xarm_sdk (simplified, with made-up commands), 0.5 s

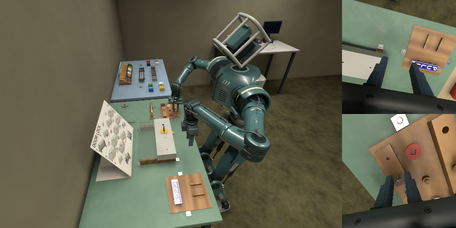R 340 -301 30, 0 0 -100, 97 -25 0, 22. L 354 251 226, 0 0 -100, 0 100 0, 42. Base. Camera 531 906 887, -10 -80 -59, -99 14 -1
right.set_servo_cartesian([339.7, -301.2, 29.7, 179.9, -0.2, 75.5])
right.set_gripper_position(167)
left.set_servo_cartesian([354.5, 250.6, 226.2, -179.9, 0.3, -179.9])
left.set_gripper_position(328)
base.move(0.0, 0.0, 0.0)

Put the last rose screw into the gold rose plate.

right.set_servo_cartesian([339.8, -301.1, 29.7, 179.8, -0.3, 75.5])
right.set_gripper_position(0)
left.set_servo_cartesian([354.4, 250.6, 226.2, -179.9, 0.3, -179.9])
base.move(-0.1, 0.1, 0.0)
